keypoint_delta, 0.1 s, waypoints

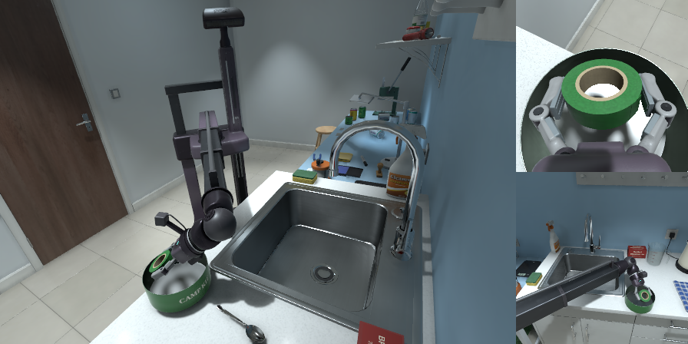R -278 450 464, -84 54 -1, -1 0 100, 61. Camera 525, -4 43 90, 100 8 0

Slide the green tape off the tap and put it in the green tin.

R480517501548555510549555490
